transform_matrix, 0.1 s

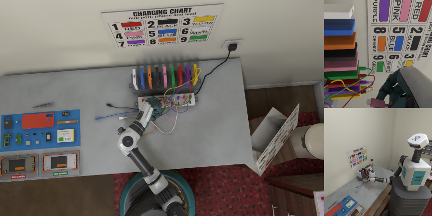R 438 -407 1027, -28 -82 -50, 77 -51 39, 0, tips 14 36 106, 19 56 108, 7 45 62, -10 43 56, -22 42 51. Base. Camera 283 -297 2091, 14 -10 -99, -63 -78 -1
matrix: 0.576 0.767 -0.282 0.438 0.275 -0.507 -0.817 -0.407 -0.770 0.393 -0.502 1.027; gripper: 0.000; thumb: 0.014 0.036 0.106; index: 0.019 0.056 0.108; middle: 0.007 0.045 0.062; ring: -0.010 0.043 0.056; little: -0.022 0.042 0.051
base: 0.000 0.000 0.000

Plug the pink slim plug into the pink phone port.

matrix: 0.574 0.769 -0.281 0.438 0.277 -0.506 -0.817 -0.407 -0.770 0.391 -0.503 1.027; thumb: 0.017 0.048 0.100; index: 0.021 0.044 0.100; ring: -0.011 0.042 0.056
